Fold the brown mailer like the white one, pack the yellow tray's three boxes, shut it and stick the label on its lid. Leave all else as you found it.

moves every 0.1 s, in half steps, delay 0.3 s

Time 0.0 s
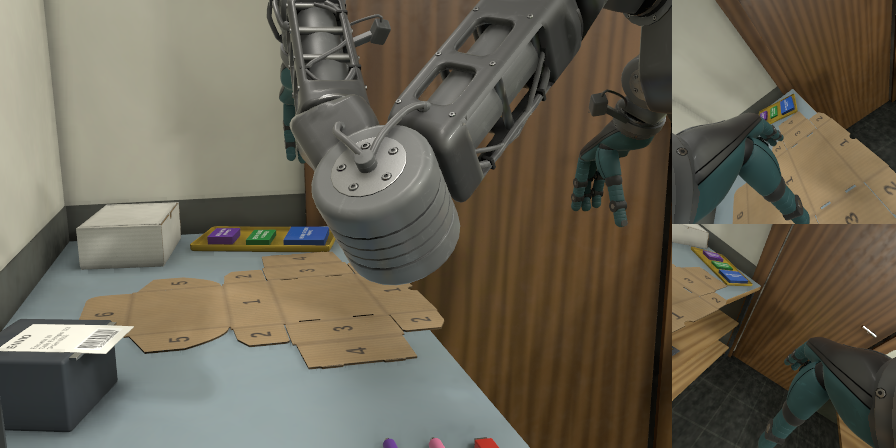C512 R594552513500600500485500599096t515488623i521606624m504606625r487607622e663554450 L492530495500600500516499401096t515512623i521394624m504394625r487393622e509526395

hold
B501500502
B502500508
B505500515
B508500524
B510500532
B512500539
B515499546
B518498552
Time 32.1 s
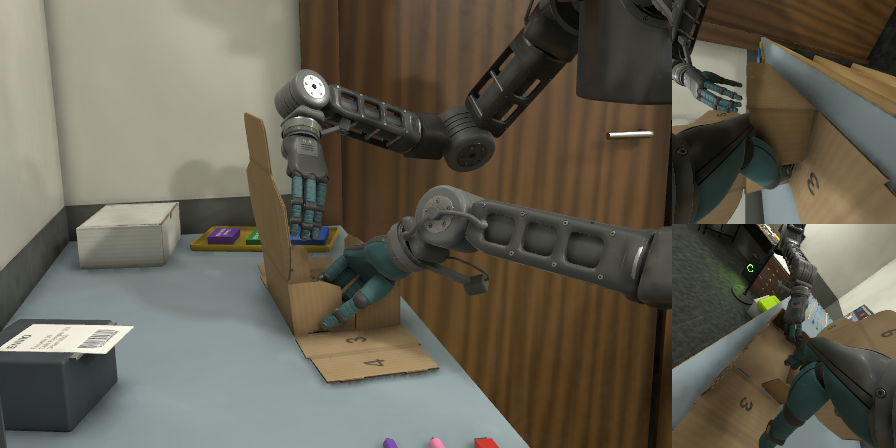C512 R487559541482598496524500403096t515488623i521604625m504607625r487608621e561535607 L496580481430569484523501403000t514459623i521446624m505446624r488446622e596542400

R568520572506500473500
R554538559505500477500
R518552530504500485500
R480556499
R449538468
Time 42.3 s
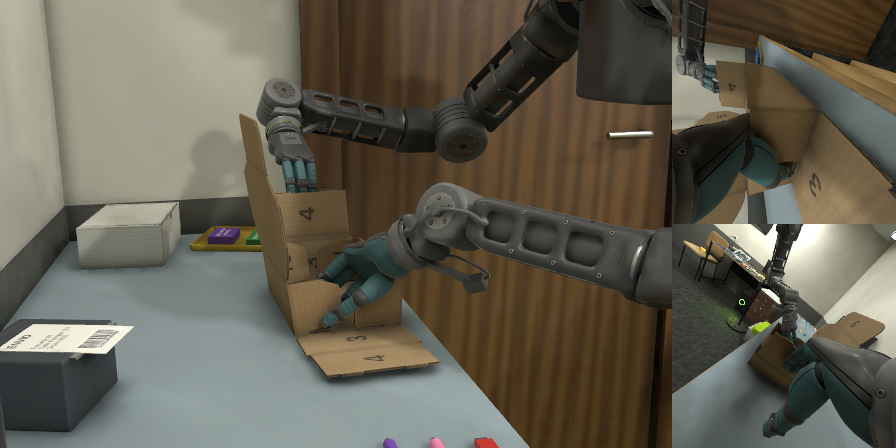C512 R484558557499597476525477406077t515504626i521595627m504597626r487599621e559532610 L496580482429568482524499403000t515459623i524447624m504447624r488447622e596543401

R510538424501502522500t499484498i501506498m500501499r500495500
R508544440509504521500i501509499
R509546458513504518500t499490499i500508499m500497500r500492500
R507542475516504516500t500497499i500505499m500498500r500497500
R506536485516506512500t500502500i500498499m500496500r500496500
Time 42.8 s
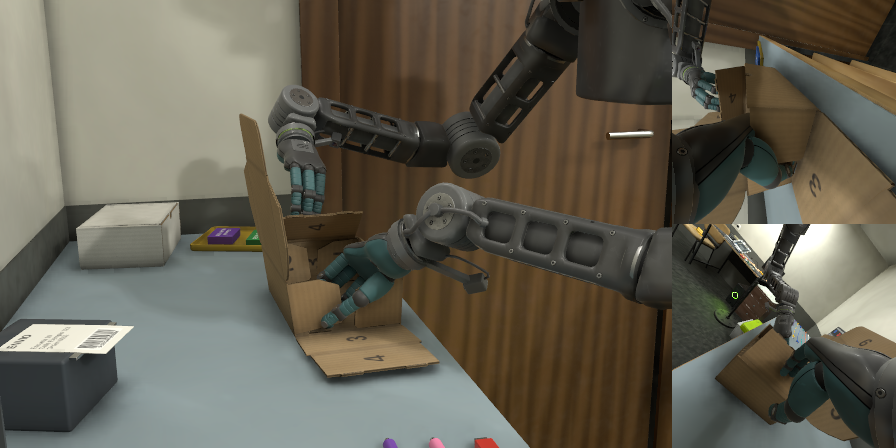C512 R485560536484594470529476407053t516517625i521581626m504590625r487595621e563539603 L496580482429568482524499403000t515459623i524447624m504447624r488447622e596543401

R503526494515506510500t500506500i500497500
R504520497515506508500t501514500i500492501m500496500r500495500
R504516499515506506500t500508500i500496501m500498500
R504516499515506504500t500506500i500495500m500497500r500494500
R504512497513504504500t500504500i500495500m500496500r500494500
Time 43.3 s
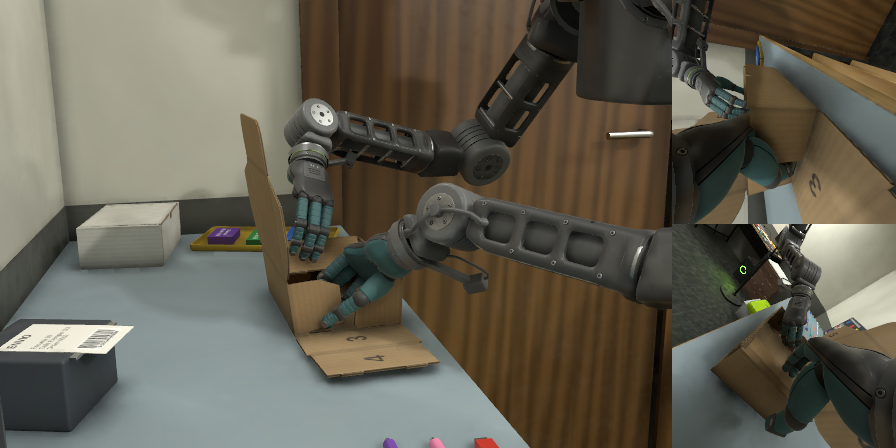C512 R485569529470594483527491404066t515507624i521589625m504588625r488588621e566541601 L496580482429568482524499403000t515459623i524447624m504447624r488447622e596543401

R504508497510504503500i500495500
R504506497510504503500t500504499i500495500m500496500r500496500
R504506497512504502500t500504499i500495500m500496500r500496500
R503506496512504502500t500504500i500495500m500496500r500496500
R501506496510504503500t500503500i500496500m500497500r500497500
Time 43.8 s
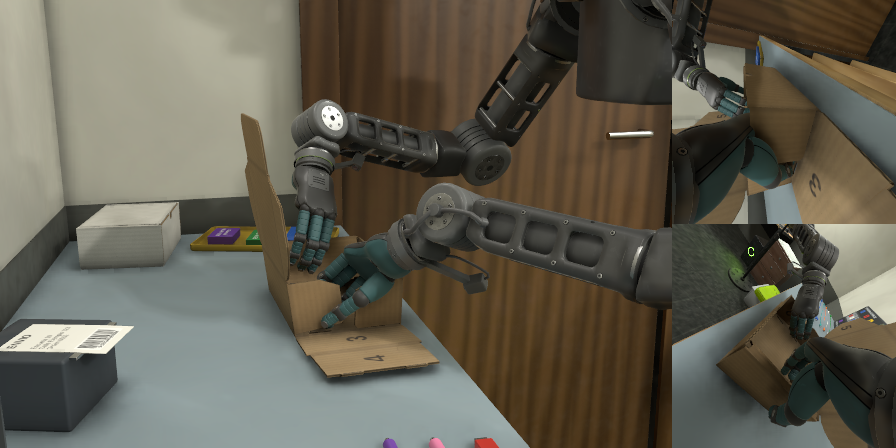C512 R485571529466594494523503403050t515518624i521583625m505583625r488580621e566541601 L496580482429568482524499403000t515459623i524447624m504447624r488447622e596543401

R500510498508504503500t500503500i500496500m500497500r500497500
R502516500508502503500t500503500i500496500m499497500r500497500
R502520500508502501500t500503500i500496500m499497500r500497500
R502520500506502501500t500503500i500496500m500497500r500497500
R502518498506502501500t500504500i500496500m500497500r500497500
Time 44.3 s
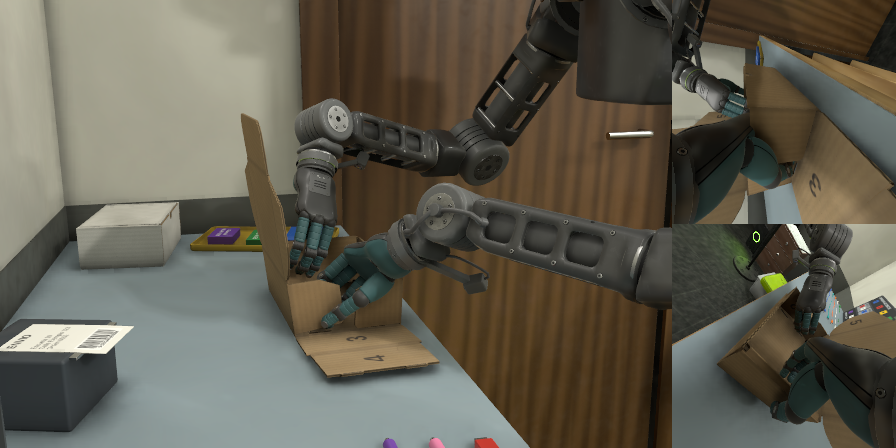C512 R485573529464593505519513403038t515524624i521577625m505577625r488574622e565541600 L496580482429568482524499403000t515459623i524447624m504447624r488447622e596543401

R502514500506502501500t500504499i500496499m500497499r500497500
R502508500504502501500t500506499i500496500m500496500r500497500
Rt500508498i500496499r500497500
R504502501502502500500i500496500m500497500
R502502502504502499500t501510498i500495499m500497499r500498500
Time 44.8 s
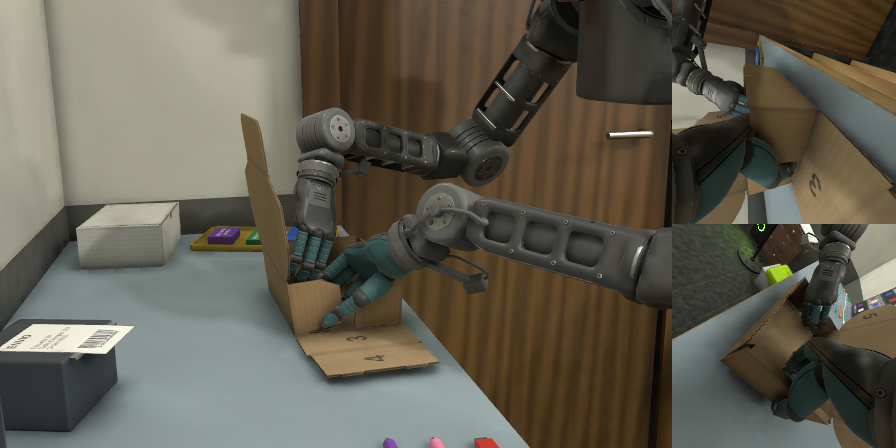C512 R484577529462592512517519403030t515527624i521571625m504572625r488569621e565541599 L496580482429568482524499403000t515459623i524447624m504447624r488447622e596543401

R502502502t501510498i500494499m500497499
R504502499502500502500t501510498i500494499r500498500
R504502499t501511497i500493499m500497500
Rt501512497i500493499m500497500r500498500
Rt502513496i500493498m500497499r500498500
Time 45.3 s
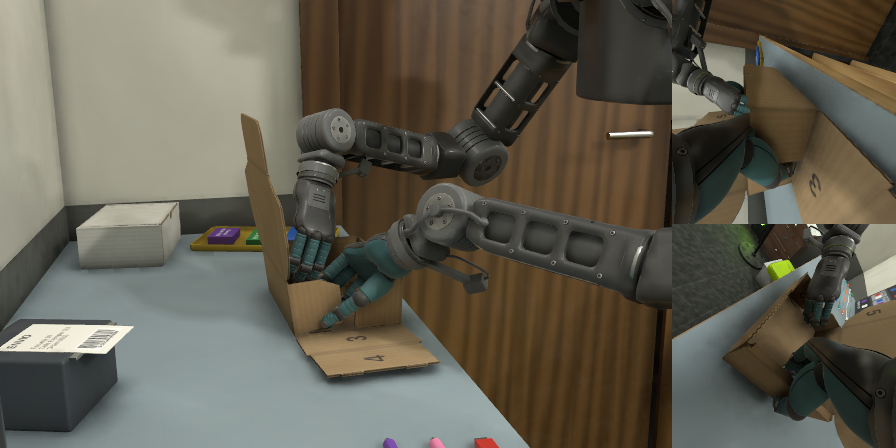C512 R484577530462591515516522404022t515531623i521568625m504568624r488566621e564541599 L496580482429568482524499403000t515459623i524447624m504447624r488447622e596543401

R506502497488494502500t502514495i500493498m500497499r500498500
R508502499474490505500t502515495i500493498m500497499r500498500
R508502501469488508500t501516495m500497500
R508504501471490510500t502517494r500499500
R508504497481492507500t502518494i499495499m500497500r500498500
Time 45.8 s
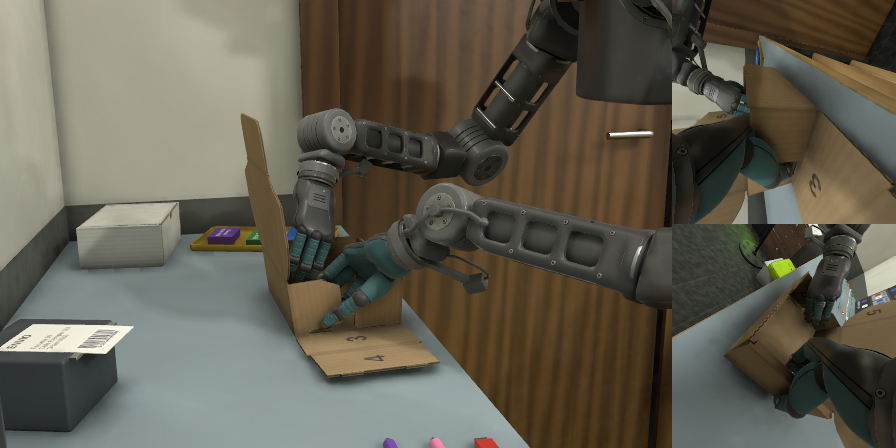C512 R484577530461591515516522404013t516535623i521562624m504564624r488563621e565541600 L496580482429568482524499403000t515459623i524447624m504447624r488447622e596543401

Rt502518493i499493498
Rt503519493i499492498m500497499r500498500
Rt503520492m500496499r500498500
R507504491498500500500t503522491i500491497r500498500
R509508491495500509500t503523490
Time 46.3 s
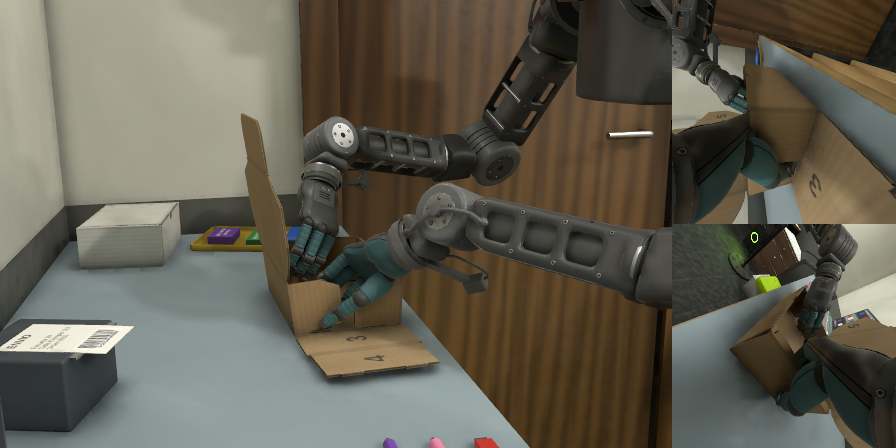C512 R484577532455589493523504403005t515539622i520559624m504560623r488560621e572542604 L496580482429568482524499403000t515459623i524448624m504447624r488448622e596543401

R509516491490498519500i500490496m501496498
R509520493489496526500t504524488r500496498e547516504
R509524493490496528500t504525488m500495498r500495498
R509530491490498528500t504526488i499488495
R509532493491498523500t504527487
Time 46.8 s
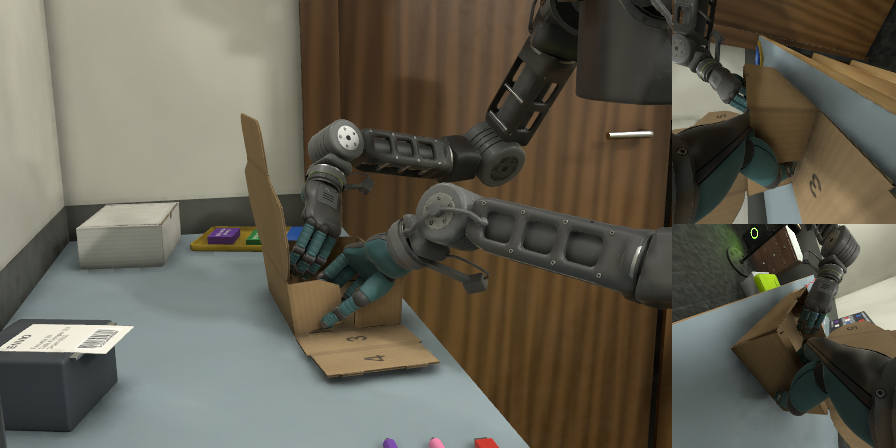C512 R484577532448585491522503403004t515539623i521557624m504558624r488559622e575543606 L496580482429568482524499403000t515459623i524448624m504447624r488448622e596543401

R507528493494498515500t505528486i500487495
Rt505529485m501495498
R507528493
hold
hold
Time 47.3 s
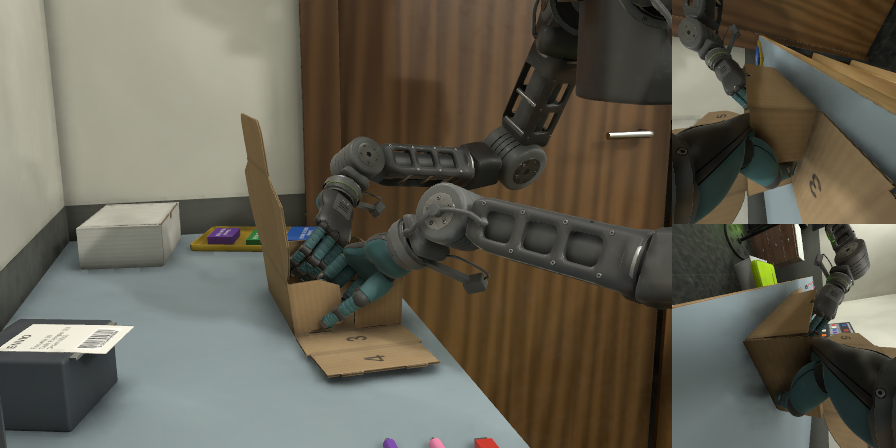C512 R484578532432572484523500403004t514538623i520556623m504557623r487557621e585545607 L496580482429568482524499403000t515459623i524448624m504447624r488448621e596543401

R507530493t504527488i499489496m500496498
R507534491t503521491i499492497m500498499r501497499
R507538491t503517494i499495499m500499500r501498499
R507540493t503515495i500496499m499500500
Rt503513496i500498499m500501500r500499500 L509526491
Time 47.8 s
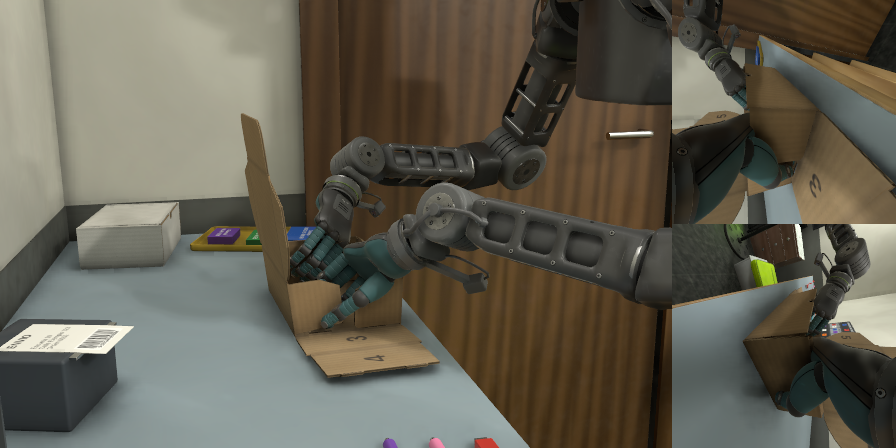C512 R484578532433572485523501403004t514538622i521556623m505557623r487557621e585545607 L496580482429568482524499403000t515459623i524448624m504447624r488448621e596543401

Rt503512496i500499499
Rt503511497i500499500
Rt503510497i500499500m500501501
hold
R507536495t503510497i500499500
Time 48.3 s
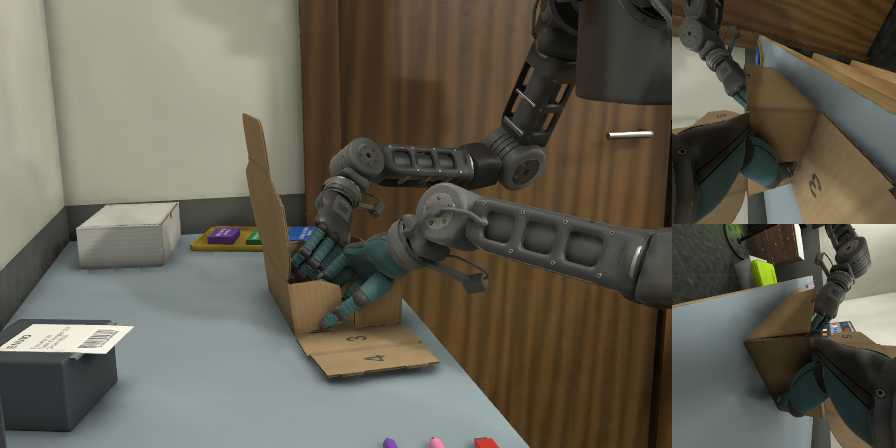C512 R484578531433573485523500403006t514536623i521556623m504558623r488557621e584545607 L496580482429568482524499403000t516459623i524448624m504447624r488448621e596543401

Rt503509498i501500500
R507540495
R507542495
R508546497i499500500
R508548497
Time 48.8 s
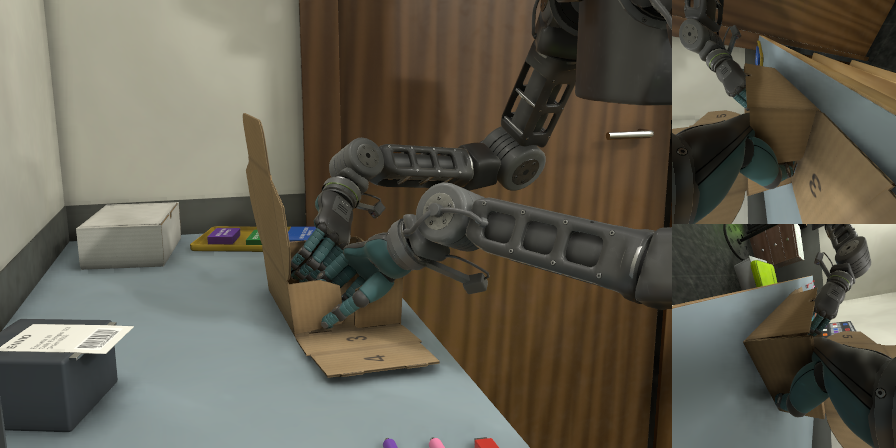C512 R484579531434573485523500403008t513536623i521557624m504559624r488557621e584545607 L496580482429568482524499403000t516459623i524448624m504447624r488448621e596543401

hold
hold
hold
R508542497t504519493i500495498m500498499r500498499 L509524491t502483493i497508496m500503498r500502499
R508538497t506531486i500488495m500494497r500497499 L509522491t500499500i500501500m500501500r500501500e507502505
R508536497t507535482i500486494m500493497r500496499 L507518493t500502500i501498500m500498500r500498500e504502503
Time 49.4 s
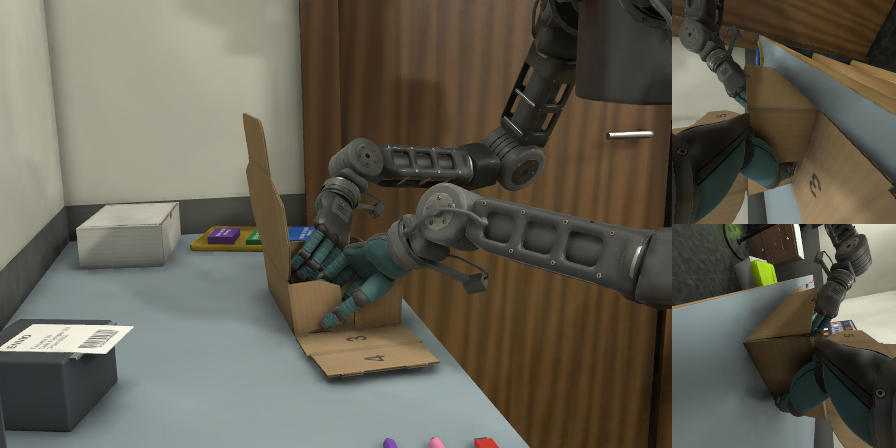C512 R484579531434574486522501402008t513535624i520557624m504559624r488557621e584545607 L496580482429568482524499403000t516459623i524448624m504447624r488448621e596543401

Rt507536482i499486494m500494498 L507516493t501501500i501499500m500499500r500499500e504502503
Ri499486494m500494498 L507512493t501501499i501497500m500497500r500497500e504500501
Rr501495498 L507510493t500500499i501498500m500499500r500498500e504500499
L507508495t500505500i500492501m500494501r500492500e502500500
L507506495t500506501i500490501m500493501r500491500e502500500
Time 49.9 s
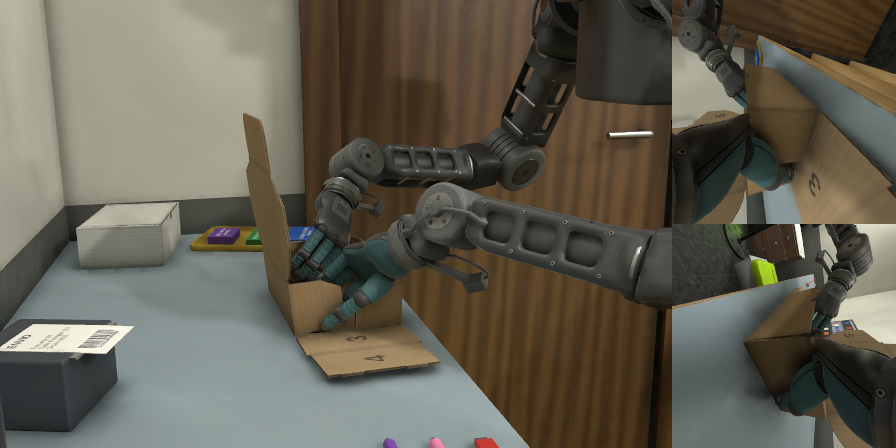C512 R484579531434574486522501402004t513537624i520555623m504556623r487556621e584545607 L496580482429568481524498403002t515463624i523446624m504446624r488446622e597543401

L507502495i499489502e502498500
Rt506536481 L506498497t500507501i498486502m500493501r500493500e500498500
L506488499501500496500t500517500i497475500m500484500r499483500e494498497
L508478499503500490500t500528501i497467498m501477501r500477500
L510468497504500485500t500535500i499469499m501471501r500467500
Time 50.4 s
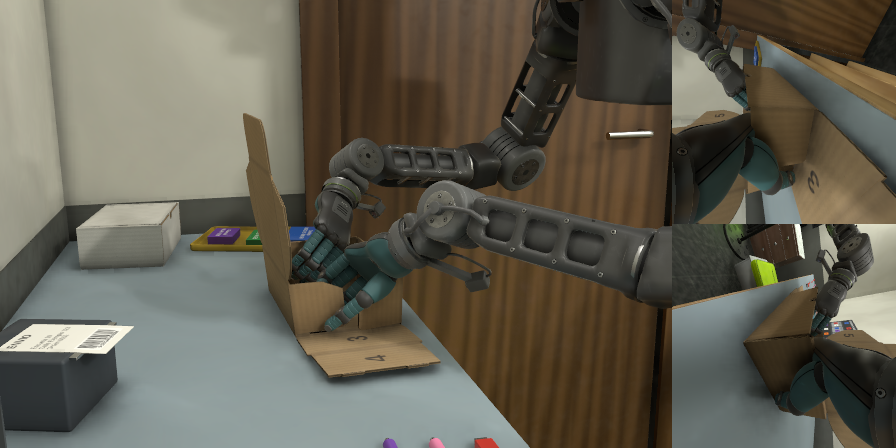C512 R484579531434574486522501402004t513537624i521555623m504556623r488556621e584545607 L497580481430569481524497403016t515468624i522436625m504438625r488436622e597543401

L512464496506500483500t500528498i501482500m500471500r500477500
L512462496508500481500i501495500m500480499r500486499
L514462498507500479500i501498500r500492499
L514464496507500479500
L513466492507498479500
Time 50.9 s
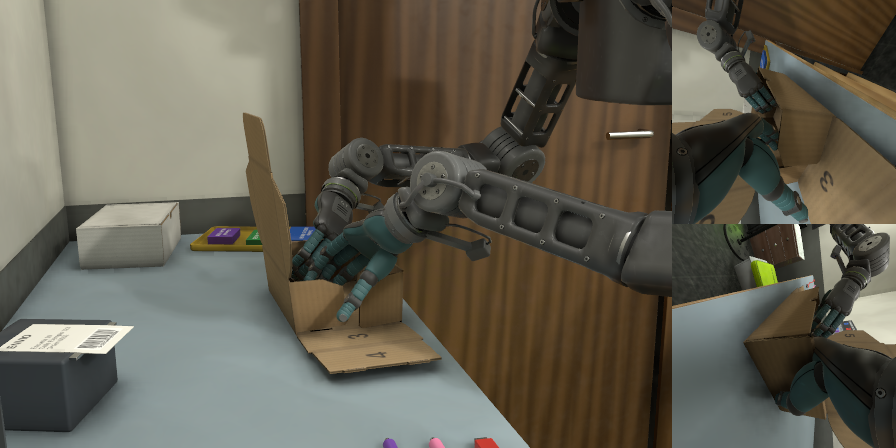C512 R484579531434574485522501403004t513537624i521555623m504556623r488556621e584545607 L498574481437575483524498403092t515507625i520396625m504404626r488401622e592541398

L514470484507498479500t500501500
L517474474508500481500
L521482459510502483500
L523488446510502485500
L523492442510502485500e527448448
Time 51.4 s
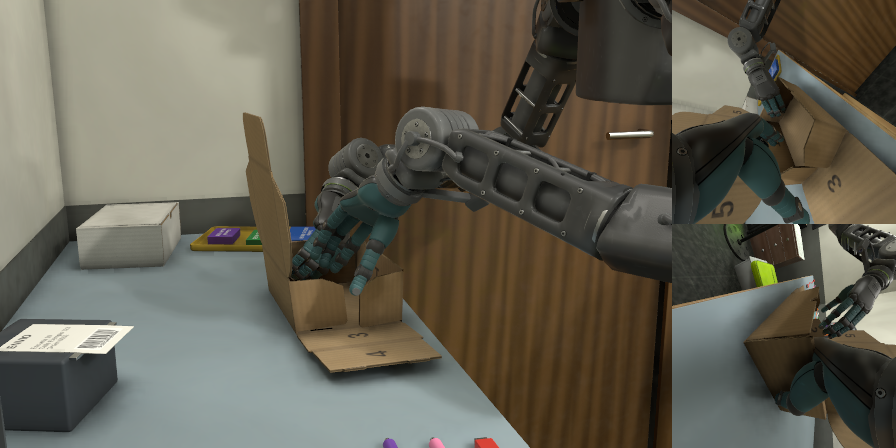C512 R484579531434574485523501403004t513537624i521555623m504556623r488556621e584545607 L502564480453588489524501403096t515513623i521396625m504394625r488393621e586537395

L522496441510502487500
L520498441510502487500
L520498441510502487500
L520498441510502487500
L523498442510502487500e529448472
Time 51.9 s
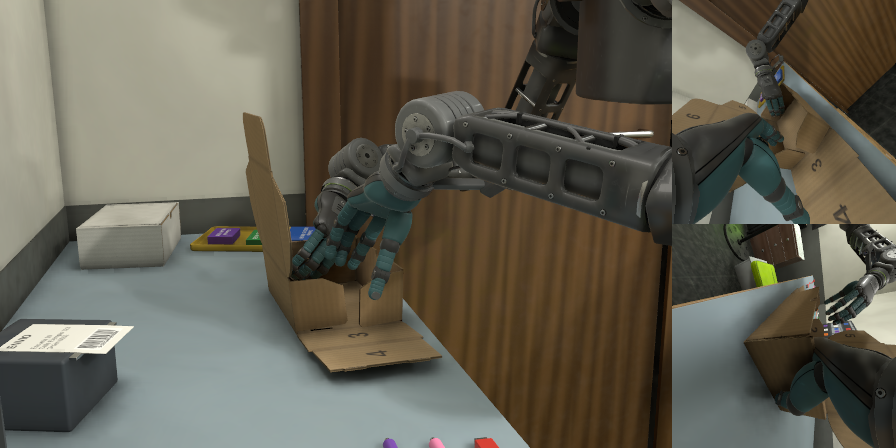C512 R484579531434574485523501403004t513537624i521555623m504556623r488556621e584545607 L507561466465594498523507403096t515513623i521396625m504394625r488393621e590525382

L523498442510502487500e532462482
L523498442510504485500e535478491
L520502441510504485500e534490499
L520508441510502485500e533500504
L521516443508500487500e531504506
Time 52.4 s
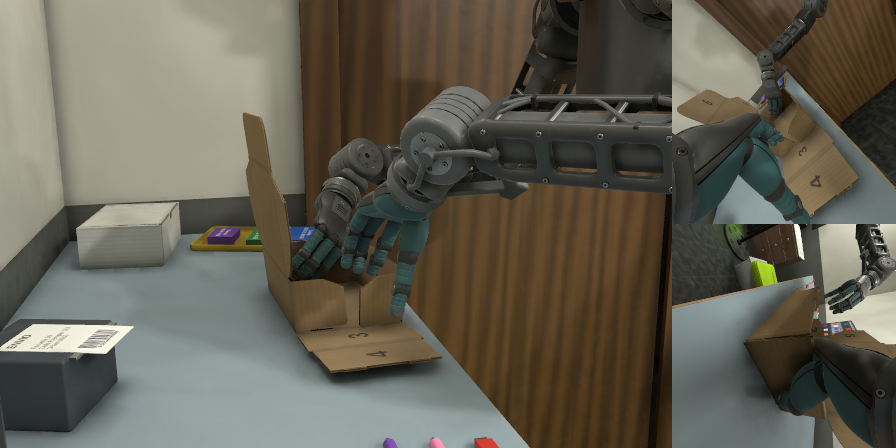C512 R484579531434574485523501403004t513537624i521555623m504556623r488556621e584545607 L512561452477597508522513403096t515513623i521396625m504394625r488393621e598510373

R508536497495496509500 L519520445505500489500
R508536497487496508500 L515528448503500490500
R508536497478496505500 L513534450501500490500
R508536497476498505500 L514536452501500490500
R508536497474498505500 L514534454501500490500
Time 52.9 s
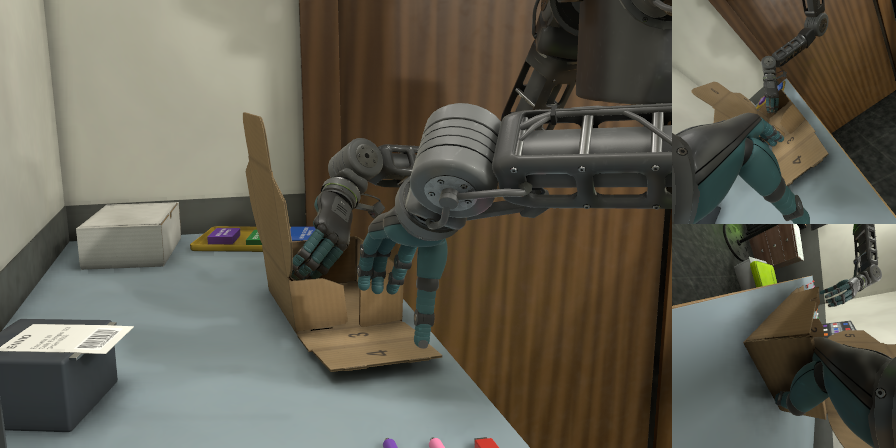C512 R484579531434574484523499403004t513537624i521555623m504556623r488556621e584545607 L517564437488598516523518404096t515513623i521396625m504394625r488393621e607510374

R507536495474498503500 L512522468
R507536493474498505500
R509536491483498508500 L505502495500500498500
R509536489491498509500 L503500496
R510534487
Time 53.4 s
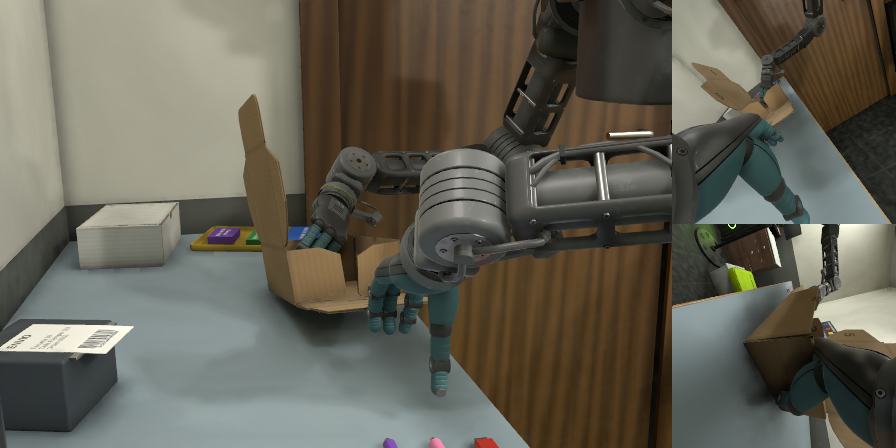C512 R483579532438573472522482404004t513537623i521555623m504556623r488556621e585545608 L519571428495598517524518405096t515513623i521396625m504394625r488393621e609511375

hold
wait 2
L505500493
L505500489
hold
L505500493
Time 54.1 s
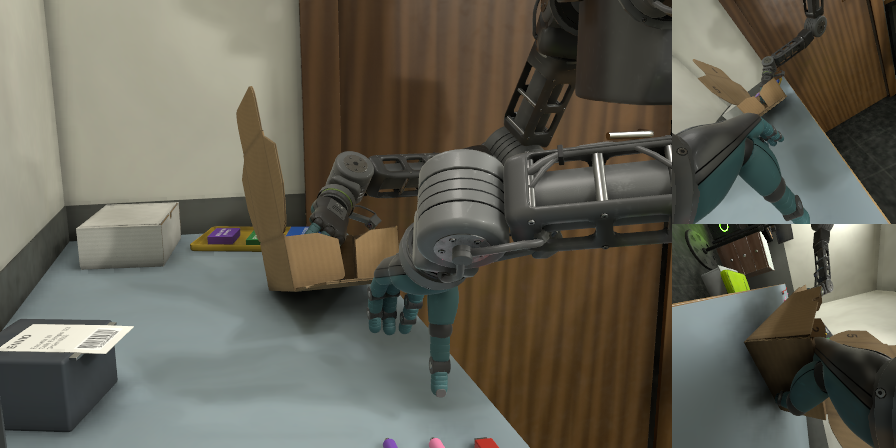C512 R483579532438572468522476405004t513537623i521555623m504556623r488556621e586545607 L519571428496598517524518405096t515513623i521396625m504394625r488393621e609511375

hold
hold
L501502522500498500500
L496500547500496500500
R510534487497500508500 L494494547e477494493
L496486529
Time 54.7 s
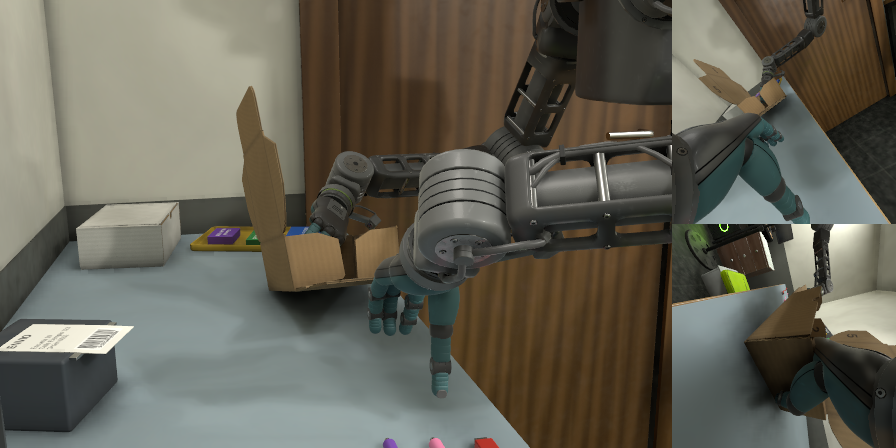C512 R483579532438572468522476405004t513537623i521555623m504556623r488556621e586545607 L519571427496598517524518405096t515513623i521396625m504394625r488393621e609511375

R510534485503500510500 L500478516
R510534485512500513500 L500474512t500499500i500501500r500502500
R510534485518498514500 L500474516t500494502i500503501m500502500
R510534487520498513500 L497478523t500485504i500508502m500506501r500504500
R510536487524500515500 L493482535t500477504i500511502m500509500
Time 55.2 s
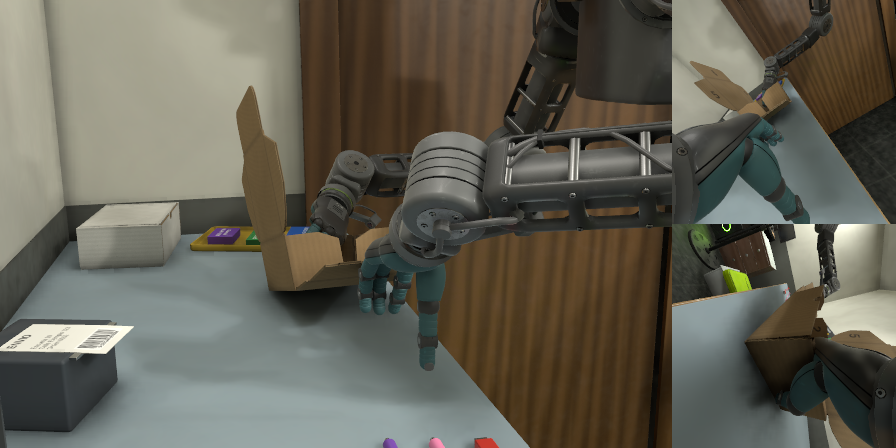C512 R483579532438572470523480405003t513537623i521555623m504556623r488556621e585545607 L517568438495598517526518405096t515512623i521396625m504394625r488393621e605510374

R510536487526500513500 L490486546t500483502i500509501m500506500r500504500
R511536488517500510500 L483484557503500508500t500484501i500508500m500505500
L477480568506500513500t500495500i500503500m500502500r500503500
L474480576508500517500t500517497i500490498m500497499
L472484576506500517500t500519497i500489498m500497499r500503500
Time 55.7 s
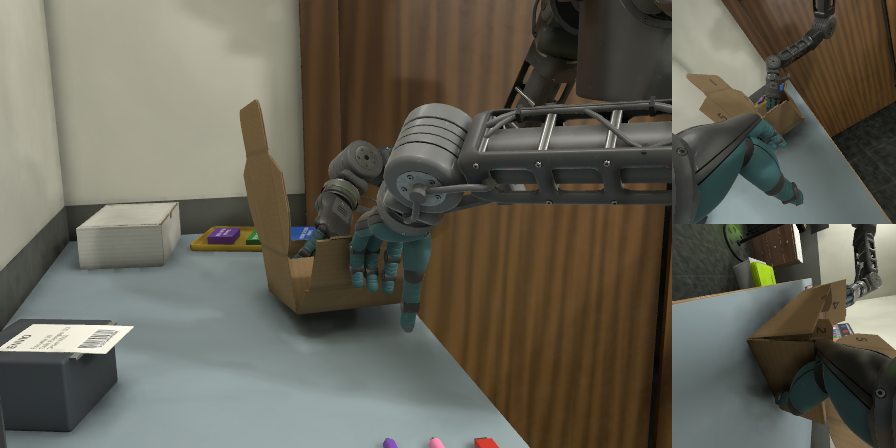C512 R483579531433572484524501403003t514537623i521555623m504555623r488554621e584544608 L515563448495598517526518405068t515490627i521410628m504404626r488399621e599509372

L472494576504500518500t500511499i500495499m500500499r500502500
L470504575500500518500t500496501i500504500m500504500r500503500
L469522573494500519500t500483501i500510501m500506500
L472536564488498518500t501479500i500510501m500506500r500504500
L477548554482496515500t501471496i499508499m500508499
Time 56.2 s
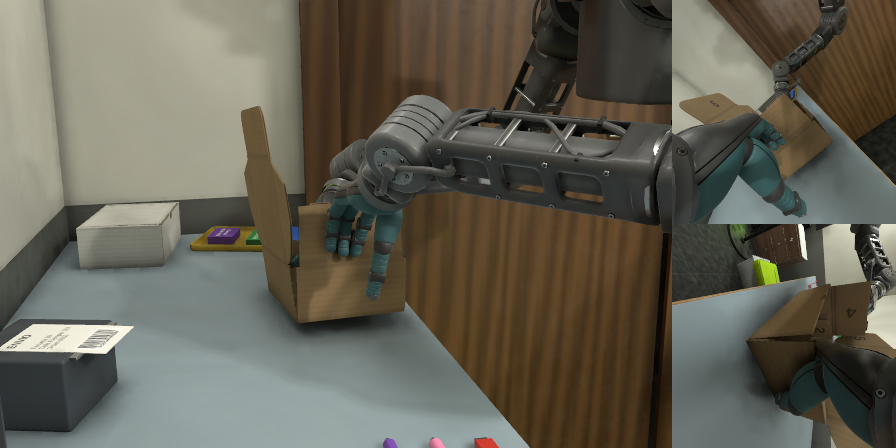C512 R483579531432572485524502403003t514537623i521555623m504555623r488554621e583544608 L506559468480595522522526406082t515502625i521404626m505405625r488403621e589518377

Rt507537481 L483550541479494511500t500509498i500483498m499499500r500505500e485552550
R506534501 L493542521479494507500t499517499i500483498
Rr500497499 L501544508476492501500t499512500i501490499m500503501r500510500
L503538504478492499500t500505499i502496499m500501500r500504500
L504534499479494497500t500498500i502506501m500504501r500504500
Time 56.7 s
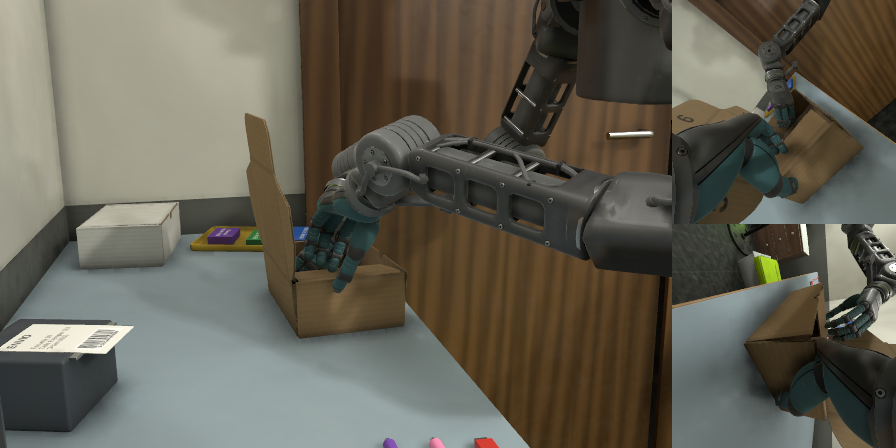C512 R484579530432572489521504402004t513536624i521554623m504555623r488555621e584545607 L498566482466593511520518404053t516483625i520416625m504413625r488408621e581532389

L505532495479494495500t500497500i501505501m500501501
L505530495481494494500t500492500i500509502m501503501r500504500
L504516497485494496500i500506501
L502508498487496496500t500494499i500505500m500503499r500504500
L502506498487496496500t500495500i500505500m500503500r500504500
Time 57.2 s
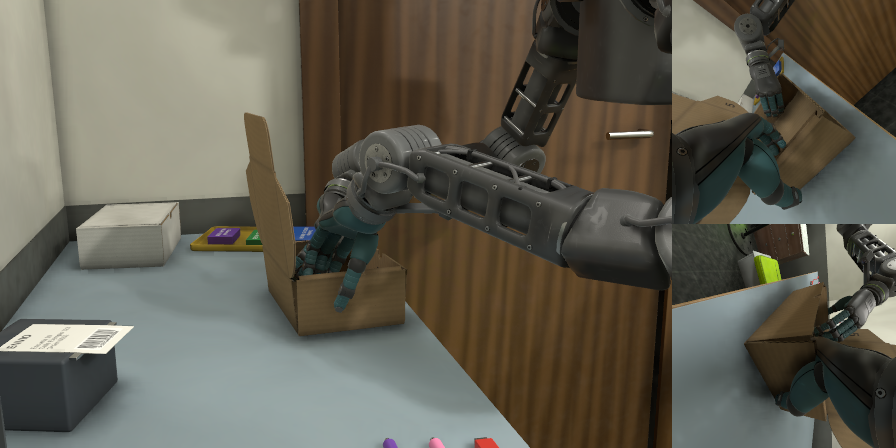C512 R484579531432572488521504402004t513536624i521554623m504555623r487555621e584545607 L498572483466594494526503403061t515489625i521412625m504415625r488415621e578537396

L502506500487496496500t500496500i500505500m500504500r500504500
L502506500488496498500t500496500i500505500m500504500r500504500
L502506500490496497500t500496500i500506500m500504500r500504500
L502510498492496497500t500496500m500503500r500504500
L500516498492496497500t500496500i500505500m500503500r500504500
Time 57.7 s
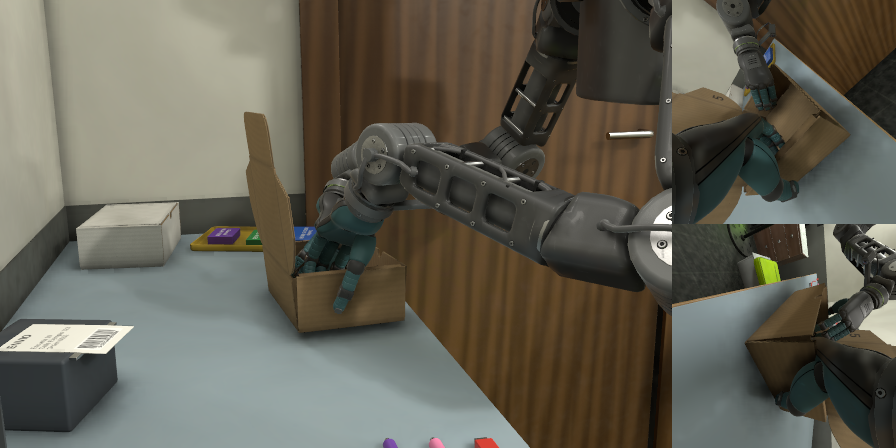C512 R484579531432572487522503402004t513536624i521554623m504555623r487555621e584545607 L498574483469593482529491405047t515480624i521418626m504419625r488422621e575539400

L500520498492496497500t500496499i500505499m500504500r499504500
L502520498494498497500t500496499i500505499m500504500r499504500
L502518498494498497500t500497499i500505500m500504500r500503500
L502514498494498499500t500498500r500502500
L501508496496498499500t500498500i500503500m500502500r500502500
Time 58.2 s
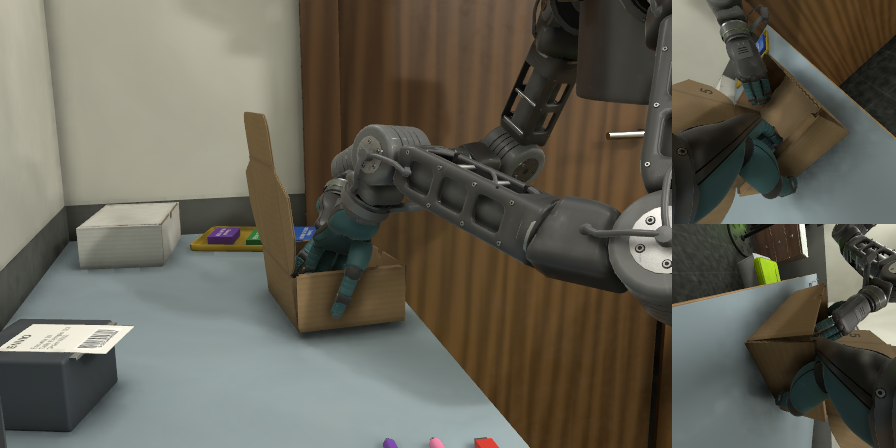C512 R484579531432572487522503402004t513536624i521554623m504555623r487555621e584545607 L497576483472593475532484407036t516475624i521424625m504424625r488427621e572541404

L503506494496498499500t500496500i500504500m500502500r500503500
L503504494t500495499i500505499m500503499
L503504496496500499500t500495499i500505499r500502500
L503502494496500499500t500494498i500506499m500503499r500502500
L503502496t500494499
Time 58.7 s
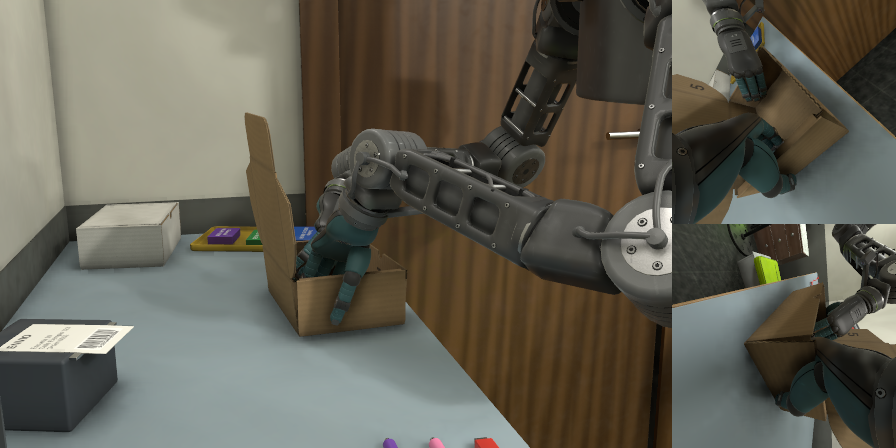C512 R484579530432572488521504402004t513536624i521554623m504555623r487555621e584545607 L497579483474592470533480408028t516471624i521428625m504429625r487432621e571542405

Lt500493498i500506499m500503500
Lt500493498i500506499
Lt500491498i500507499m500503500r500501500
Lt500490497i500508498m500504499
L505504495507504509500t501489497i500509498m500504499r500502500
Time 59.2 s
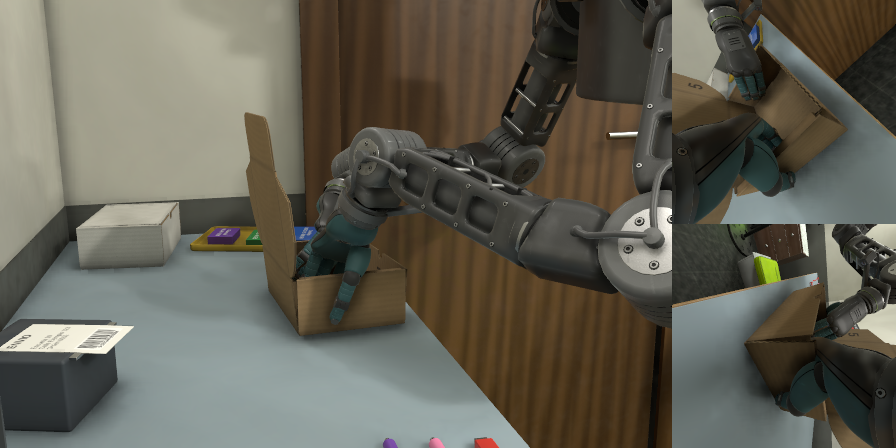C512 R484579531432572488521504402004t513536624i521554623m504555623r487555621e584545607 L497579482474591469533478408022t516468623i521431625m504432624r487434621e571542405

L507504493515508518500t501487496i500509498m500505499
R508534501 L509504491519512522500t501486496i499509498
L507502493519512522500t501487496i499509498m500505499r500502500
L508502497514508514500t501487496i499510498m500505498
Lt502487496i500511498m500506498r500503500
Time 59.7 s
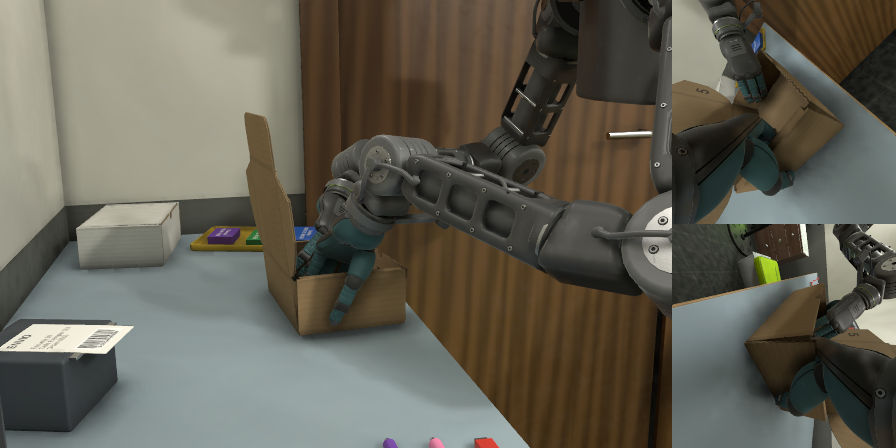C512 R484579531432572488521504402004t513536624i521554623m504555623r487555621e584545607 L497579482466591476531487406017t516465622i521433624m504434625r487435622e575541402

L502500502t502486495i500511497m501506498
Lt503484494i500511496m501506498
Lt503483494r500502500
Lt503482493i500509497m500504498
Lt503482493m500503500r500502500
